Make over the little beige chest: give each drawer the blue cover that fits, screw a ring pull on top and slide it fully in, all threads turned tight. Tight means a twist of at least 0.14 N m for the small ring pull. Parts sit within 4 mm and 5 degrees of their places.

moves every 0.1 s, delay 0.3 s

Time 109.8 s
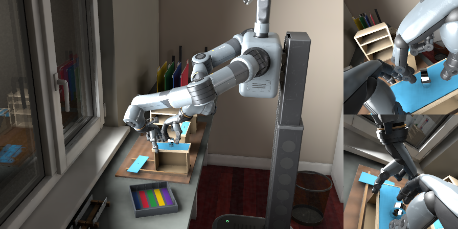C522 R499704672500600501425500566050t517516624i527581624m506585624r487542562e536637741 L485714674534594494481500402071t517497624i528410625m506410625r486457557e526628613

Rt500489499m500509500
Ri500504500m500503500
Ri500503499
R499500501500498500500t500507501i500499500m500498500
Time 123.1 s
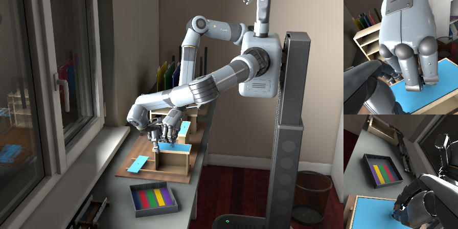C522 R499705673500600499428499431002t517540623i525558624m506560624r486542556e530593752 L486714674529596494482500402071t517497624i528410625m506410625r486457557e528626611

R501499499500518499500e496514503 Li500522499m498520497
R501498499500519499500t504529486e496516504 Li500522499m498520497
R501498499501519500500e497516502 Li500522499m498520497
R501498499501519500500 Li500522499m498520497
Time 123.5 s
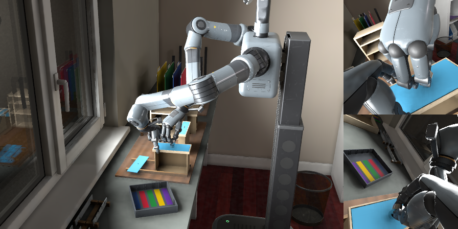C522 R499705673499600499411499454002t518540623i524557624m506560624r486542556e529597752 L486714674529596494482500402071t517497624i528410625m506410625r486457557e528626611

R501499499500519499500 Li500522499m498520497
R501499498500519499500e503504488 Li500522499m498520497
R501498498500518499500e502507491 Lt504460494i500522499m498520497
R501498498500514499500t504527486i499488495m500482491e500511497 Li500522499m498520497
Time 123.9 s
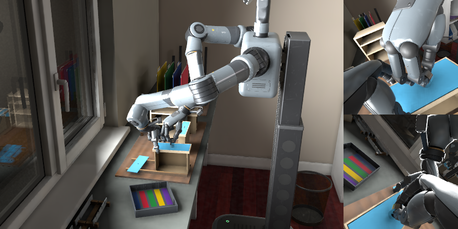C522 R499705673499600500402499482001t518541623i524557624m506560624r486542556e529603750 L486714674529596494482500402071t517497624i528410625m506410625r486457557e528626611

R501498499499509499500e499511500 Li500522499m498520497
R500498499499507500500e499511501 Li500522499m498520497
R500498498500507499500e498512503 Li500522499m498520497
R501498498500506499500 Li500522499m498520497
